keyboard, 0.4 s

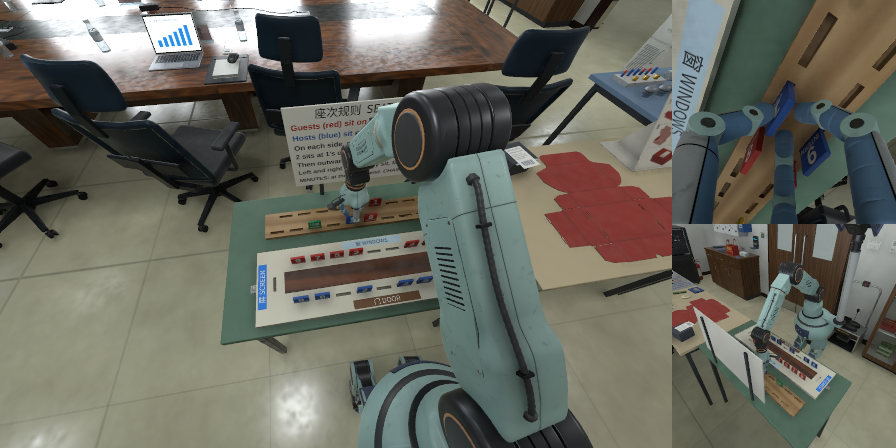R 57 679 487, 0 100 -1, -15 1 99, 21, tips 0 -19 147, 16 10 147, -16 10 147. Base. Camera 719, 0 83 55, 100 0 0

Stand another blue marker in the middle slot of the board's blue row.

> f12 x14 thumb 0 6 0 index -4 -3 0 middle 5 -3 0
